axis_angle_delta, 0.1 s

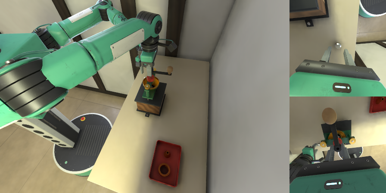R 656 78 1058, 0 -1 -100, -18 -98 1, 23. L 609 277 861, -1 0 -100, -88 48 1, 42. Base. Camera 688 -379 1474, -9 60 -80, 100 7 -6

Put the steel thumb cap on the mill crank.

right position: 0.0 0.0 -1.0; rotation: -0.37 -0.93 -0.01 0.1; gripper: 0.0
left position: -0.1 0.0 -1.9
base: 0.0 0.0 0.0
